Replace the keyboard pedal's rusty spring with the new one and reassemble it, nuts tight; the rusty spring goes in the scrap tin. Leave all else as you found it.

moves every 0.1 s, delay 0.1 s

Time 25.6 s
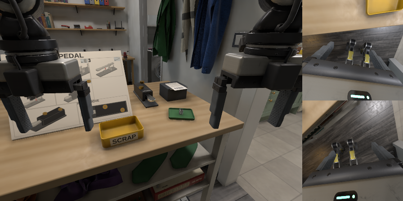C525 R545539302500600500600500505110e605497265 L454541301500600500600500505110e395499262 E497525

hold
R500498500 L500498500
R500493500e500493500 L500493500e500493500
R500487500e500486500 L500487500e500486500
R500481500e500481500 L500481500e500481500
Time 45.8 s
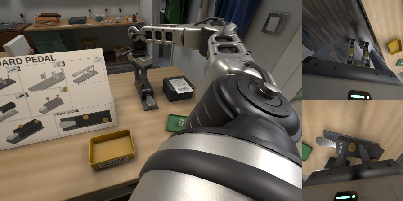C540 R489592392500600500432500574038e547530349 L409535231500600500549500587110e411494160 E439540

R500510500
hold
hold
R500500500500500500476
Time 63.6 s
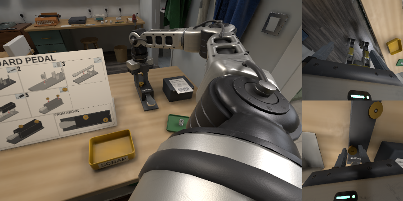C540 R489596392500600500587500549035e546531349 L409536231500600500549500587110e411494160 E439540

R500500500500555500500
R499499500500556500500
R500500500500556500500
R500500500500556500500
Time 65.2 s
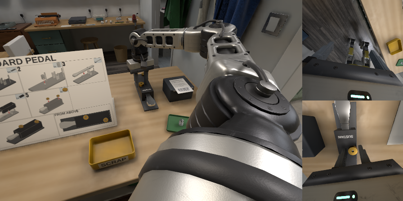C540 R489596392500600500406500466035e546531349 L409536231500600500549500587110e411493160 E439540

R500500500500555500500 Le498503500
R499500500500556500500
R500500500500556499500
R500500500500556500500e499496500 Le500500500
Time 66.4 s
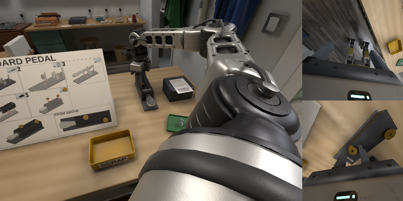C540 R489595392500600500533500594035e546530349 L409536231500600500549500587110e411494160 E439540

R500500500500500500481
hold
hold
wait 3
R500500500500477500500
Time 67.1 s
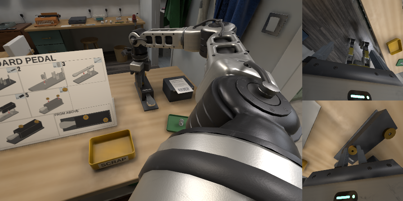C540 R489595392500600500533500594025e546530349 L409536231500600500549500587110e411494160 E439540

R500500500500454500500
R500500500500445500500
R500500500500444500500e499498499
R500500500500444500500
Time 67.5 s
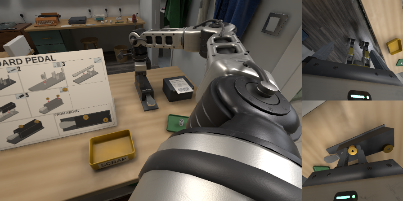C540 R489595392500600500480500598025e546531349 L409536231500600500549500587110e411494160 E439540

R500500500500444500500
R500500500500444500500
R500500500500444500500
R500500500500445500500
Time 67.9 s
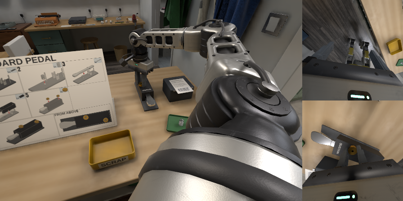C540 R489595392500600500414500552025e546530349 L409536231500600500549500587110e410494160 E439540

R500500500500445500500
R500500500500444500500e499497500 Le500501500
R500500500500444500500
R500500500500444500500
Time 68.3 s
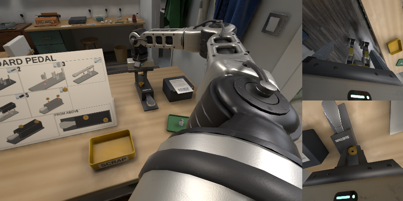C540 R489595392500600500404500472025e546530349 L409536231500600500549500587110e411494160 E439540

R500500500500444500500
R501500500500444500500
R501500500500444500500
R500500500500444500500
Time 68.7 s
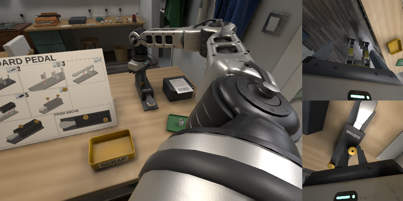C540 R489595392500600500456500410025e546530349 L409536231500600500549500587110e410494160 E439540

R500500500500444500500
R500500500501444500500
R500500500501444500500e501498499
R500500500500444500500
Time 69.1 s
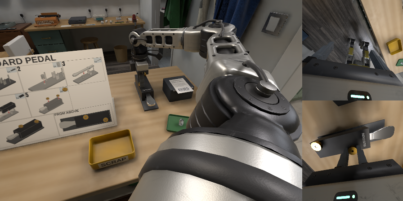C540 R489595392500600500536500407025e546531349 L409536231500600500549500587110e410494160 E439540

R500500500500444500500
R500500499500444500500
R500500499500444500500
R500500499500444500490
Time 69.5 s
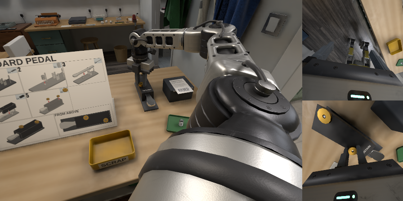C540 R489596392500600500593500463024e546531349 L409536231500600500549500587110e410494160 E439540

R500500499500445500500
R500500499500445500500e499497500 Le501500500
R500500499500448500511
R501500499500467500500
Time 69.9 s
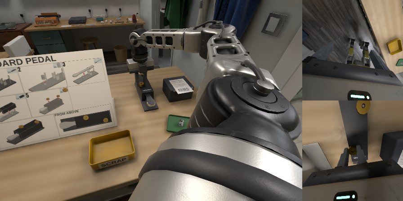C540 R489596392500600500590500543024e546531349 L409536231500600500549500587110e411494160 E439540

R501500500500487500500
hold
R499500500500504500500
R500500500500523500500
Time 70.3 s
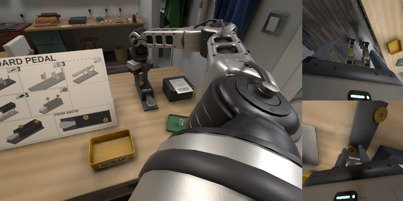C540 R489595392500600500573501568035e546530349 L409536231500600500549500587110e411494160 E439540

R500500500500542500500
R500500500500551500500
R500500500500552500500
R500500500500553500500
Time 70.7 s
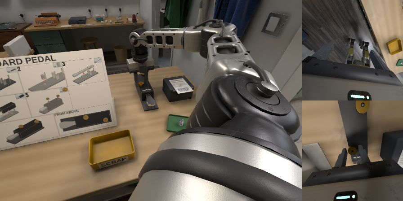C540 R489595392500600500597500524035e546531349 L409536231500600500549500587110e411494160 E439540

R500500500500553500500
R500500500500553500500
R500500500500553500500e499497500
R500500500500553500500
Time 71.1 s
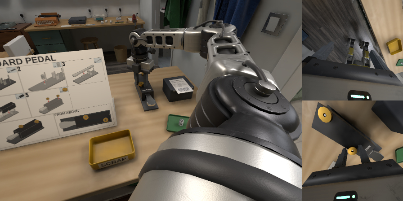C540 R489595392500600500585500448035e546531349 L409536231500600500549500587110e411494160 E439540

R499500500500553500500
R500501500500553500500
R500500500500553500500
R500499500500553500500
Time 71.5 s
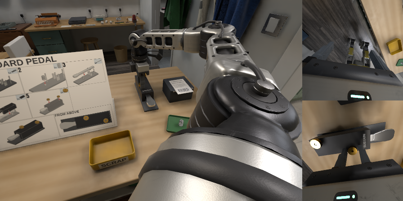C540 R489596392500600500523500403035e546531349 L409537231500600500549500587110e410494160 E439540

R500500500500553500500
R500500500500552500500
R501500500500552500500e500497500 Le501500500
R501500500500553500500
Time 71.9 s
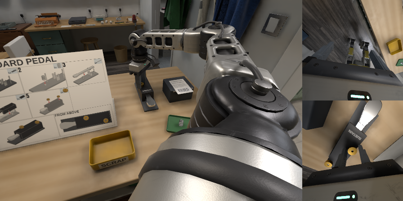C540 R489596392500600500448500414035e546532349 L409537231500600500549500587110e411494160 E439540

R499499500500553501500
R500500500500553500500
R500500500500553500500
R500500500500553500500
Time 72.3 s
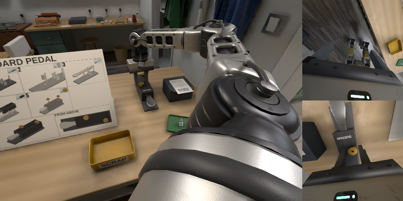C540 R489596392500600500403500476035e546531349 L409536231500600500549500587110e411494160 E439540

R500500500500553500500
R500500500500553500500
R500500500500549500500
R500500500500531500500
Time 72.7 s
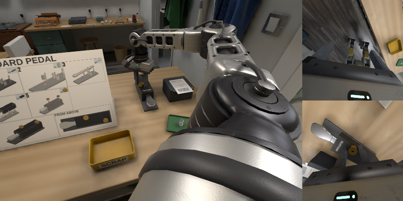C540 R489596392500600500415499552035e546531349 L409536231500600500549500587110e411494160 E439540

hold
R500500500500502500500
R500500500500500500481
hold
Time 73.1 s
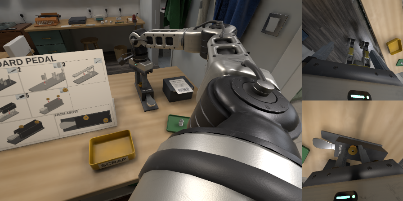C540 R489596392500600500432499574035e547531349 L409536231500600500549500587110e411494160 E439540

hold
hold
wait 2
R500500500500478500500
R500500500500456500500
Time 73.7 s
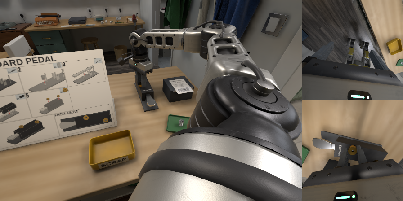C540 R489596392500600500430499571025e546531349 L409536231500600500549500587110e411494160 E439540

R500500500500448500500
R500500500500448500500
R500500500500447500500
R500500500500447500500
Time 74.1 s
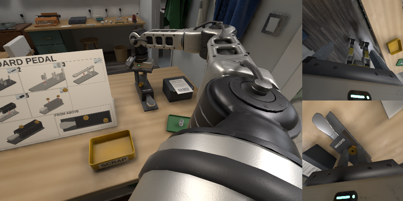C540 R489596392499600500401499512025e546532349 L409536231500600500549500587110e411494160 E439540

R500500500500447500500
R500500500500447500500
R500500500500447500500
R500500500501447500500e500497500 Le500500500
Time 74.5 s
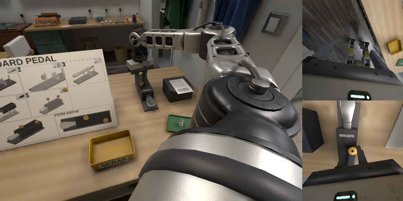C540 R489596392500600500421500438025e546532349 L409536231500600500549500587110e411494160 E439540

R500500500501447500500
R500500500500447500500
R500500500500447500500
R501500500500447500500
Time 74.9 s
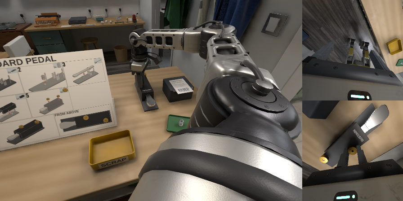C540 R489596392500600500488500401025e546531349 L409536231500600500549500587110e411494160 E439540

R501500500500447500500
R500500500500447500500
R500500500500447500500
R500500500501447500500
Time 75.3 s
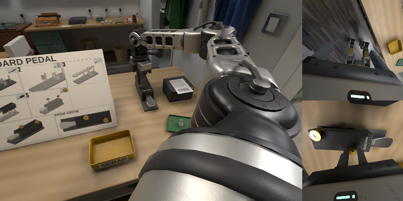C540 R489595392500600500562500421025e546532349 L409536231500600500549500587110e411494160 E439540

R500500500500447500500
R500500500500447500500e500497500
R500500500500447500500
R500500500500447500500
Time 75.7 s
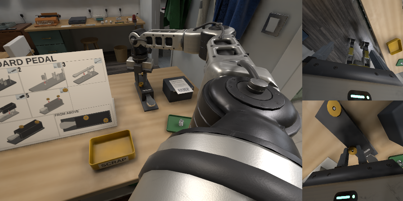C540 R489596392500600500599500488025e546532349 L409536231500600500549500587110e411494160 E439540

R500500500500447500500
R500500500500451500500
R500499500500469500500
R500498500
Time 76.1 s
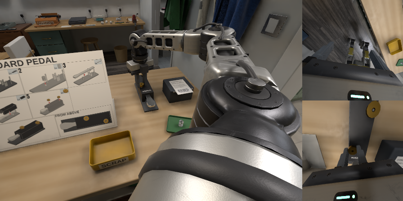C540 R489596392500600500576500565025e546533349 L409537231500600500549500587110e411494160 E439540

R500498500500498500500
hold
R500499500
hold
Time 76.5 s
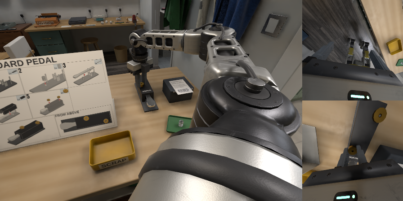C540 R489596392500600500573500568025e546533349 L409537231500600500549500587110e411494160 E439540

R500498500
R500487500500501500500
R501475498500504500500
R503467491500516500500
R506468483500530500500
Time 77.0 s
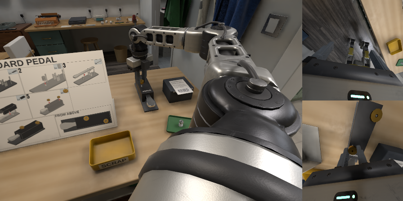C540 R489590392500600500575500566025e547532348 L409537231500600500549500587110e411494160 E439540

R509479478500540500500
R510492474499546500500
R510499473499549500500
R510500473499550500500
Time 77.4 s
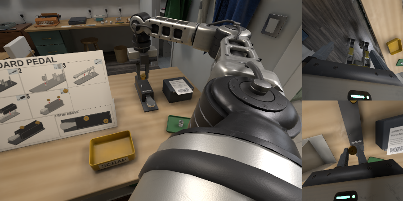C540 R493581382500600501600500508025e557532345 L409537231500600500549500587110e411494160 E439540

R510500473499550500500
R511500473499550500500
R511500473500550500500
R510500473500550500500e517504490
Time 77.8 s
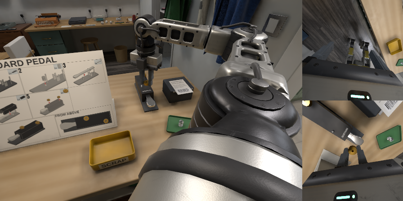C540 R497581371500600500585500447025e563532342 L409537231500600500549500587110e411494160 E439540

R510500473500550500500e515506490 Le500502500
R510501473499550500500
R510505473499550500500
R510511474500548500500
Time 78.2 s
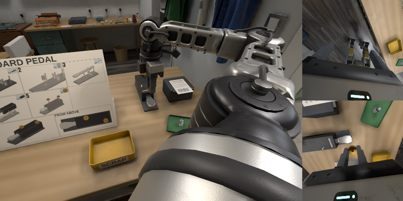C540 R502581358500600500517500402025e571533336 L409536231500600500549500587110e411494160 E439540

R507524481500536500500
R504536489499522500500e506502495 Le499500500
R502543495499510500500e500502499
R500543499e497500502
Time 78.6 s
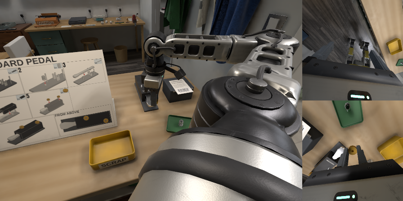C540 R504592353500600500474500403025e574534336 L409537232500600500548500588110e411495161 E439540

R500540500
R500534500
R500524500
R500515500
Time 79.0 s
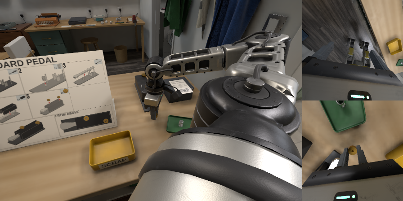C540 R505608351500600500471500404025e572534335 L409537231500600500549500587110e410495160 E439540

R500507500
hold
hold
R500500500
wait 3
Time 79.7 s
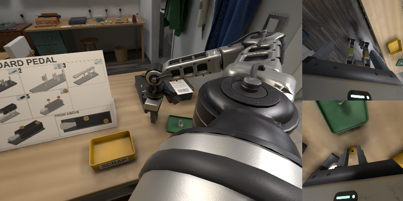C540 R505612351500600500471500404025e571534336 L409537231500600500549500587110e410495160 E439540

R500500500500500500511
hold
hold
R500491500
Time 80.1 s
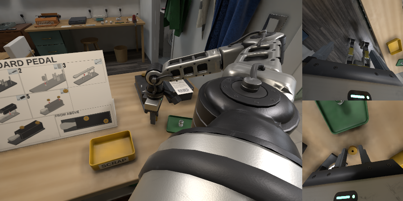C540 R505612351500600500471500404036e571534336 L409537231500600500549500587110e410495160 E439540

R500479500
R500467500500501500500
R499459502500504500500
R497460512500515500500
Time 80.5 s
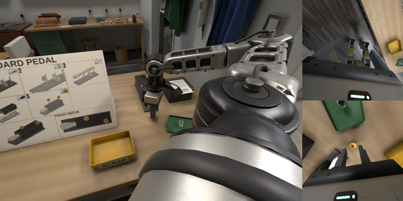C540 R505602351500600500470500405036e573533335 L409537231500600500549500587110e410495160 E439540

R496467523500528500500
R494479532500539500500
R492492536500545500503
R492499537500547500500
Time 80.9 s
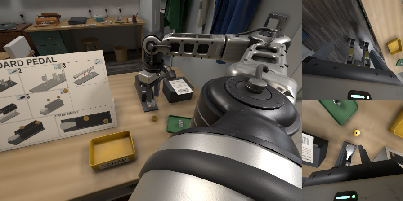C540 R503590362499600500431500427037e571533336 L409537231500600500549500587110e410495160 E439540

R492500538500547500500
R493500538500548500500
R493500538500548499500
R492500538501547499500
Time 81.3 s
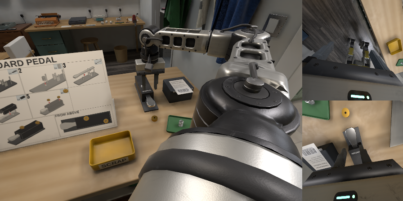C540 R499590378500600499400500490039e563533342 L409537231500600500549500587110e410495160 E439540

R492500538501547500500
R493501538501548500500
R493500538501548500500e471497511 Le500500500
R492500538501547500500e468495510
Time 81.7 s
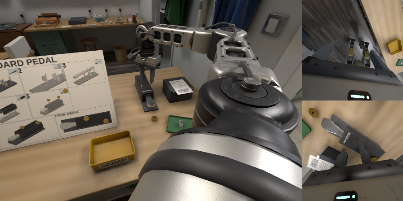C540 R496590394500600499418500557039e552533347 L409537231500600500549500587110e410495160 E439540

R492499538501547500500
R493501536500546500500
R493501535500544500500
R494500528501535500500
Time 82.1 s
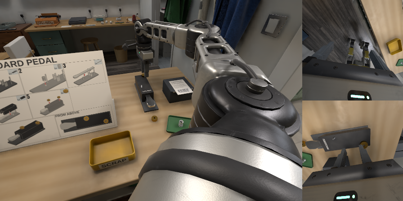C540 R493590410500600499474501596039e537532351 L409537231500600500549500587110e410495160 E439540

R495500520501525499500
R498500511501514499500
R499501504
hold
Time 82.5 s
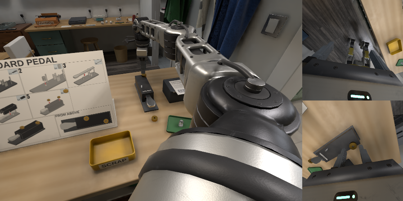C540 R491590417500600500506500600039e521532352 L409537231500600500549500587110e410495160 E439540

hold
hold
R501509500
R501518501
R500520501
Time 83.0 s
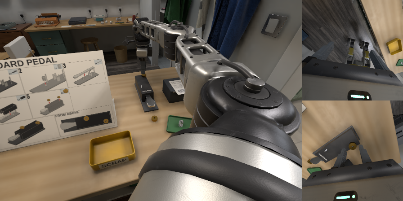C540 R492591417500600500505500600039e521533352 L409537231500600500549500587110e410495160 E439540

R499516500
R500509500
hold
hold
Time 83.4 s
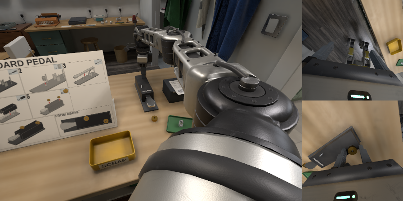C540 R492598418500600500505500600039e520536351 L409537231500600500549500587110e410495160 E439540

R500500500500500501475
hold
R500500500500500500500
hold
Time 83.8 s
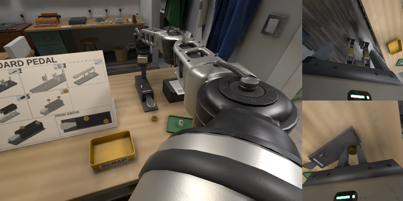C540 R492598418499600500505500600024e520536352 L409537231500600500549500587110e410495160 E439540

hold
hold
R500500500500477500500
R500500501500454500500
R500500501500444500500
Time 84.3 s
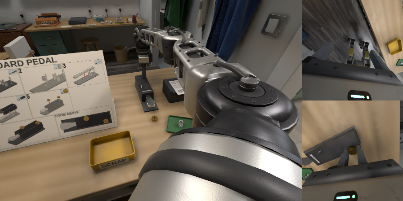C540 R492598418500600500483500598024e520536351 L409537231500600500549500587110e410495160 E439540

R500500500500444500500
R499500500500444500500
R499500500500444500500
R499500500500444500500
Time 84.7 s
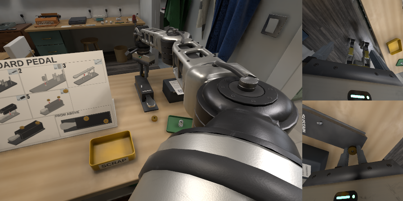C540 R491598418500600500416500554024e519536351 L409537231500600500549500587110e410495160 E439540

R500500500500443500500
R500500500501443500500
R500500500501444500500
R500500499500444500500
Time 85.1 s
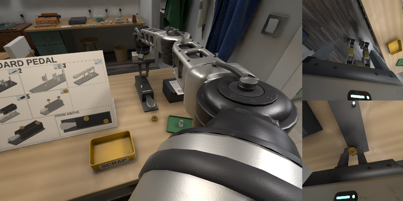C540 R491598418500600500404500473024e519537351 L409537231500600500549500587110e410495160 E439540

R500500499500444500500
R500500499500444500500
R500500499500444500500
R500500499500444500500
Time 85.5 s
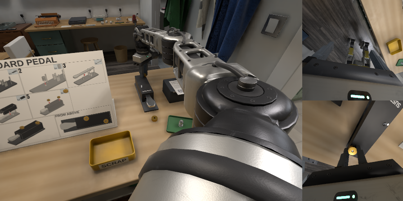C540 R491598418500600500464500407024e520537351 L409537231500600500549500587110e410495160 E439540

R500500499500444500500
R501500499500443500500
R501500500500443500500
R501500500500444500500
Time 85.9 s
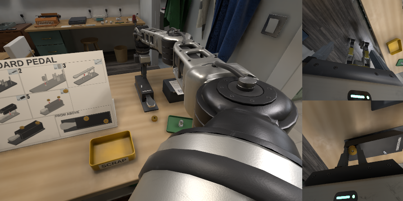C540 R491598417500600500536500407024e520537351 L409537231500600500549500587110e410495160 E439540

R501500500500444500500
R501500500500444500500
R501500500500444500500
R501500500500444500500
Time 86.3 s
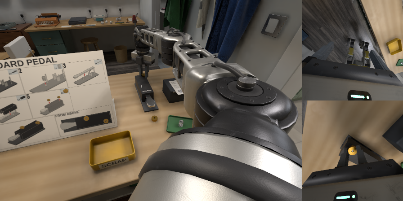C540 R491598417500600500593500463024e519537351 L409537231500600500549500587110e410495160 E439540

R501500500500448500511
R501500500500467501500
R500500500500487501500
hold
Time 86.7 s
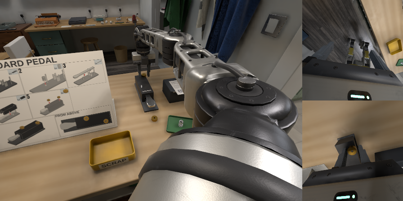C540 R492598417500600500597500523035e520537351 L409537231500600500549500587110e410495160 E439540

R499500500500504500500
R499500500500524500500
R499499501500544500500
R500500501500554500500
